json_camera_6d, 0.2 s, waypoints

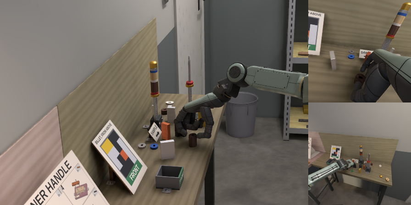R 125 117 1700, -17 99 2, -84 -15 52, 21, tips 22 28 129, 23 84 130, 8 52 89, -14 48 80. Camera 748, -5 -93 -36
{"arm": {"position": [0.125, 0.117, 1.700], "rotation": [-0.513, -0.067, -0.856, -0.842, -0.155, 0.517], "gripper": 0.021, "thumb": [0.022, 0.028, 0.129], "index": [0.023, 0.084, 0.130], "middle": [0.008, 0.052, 0.089], "ring": [-0.014, 0.048, 0.080]}}

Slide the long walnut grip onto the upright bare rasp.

{"arm": {"position": [0.125, 0.119, 1.700], "rotation": [-0.517, -0.069, -0.853, -0.840, -0.149, 0.521], "gripper": 0.018, "thumb": [0.022, 0.031, 0.129], "index": [0.023, 0.081, 0.130], "middle": [0.008, 0.053, 0.089], "ring": [-0.014, 0.048, 0.080]}}
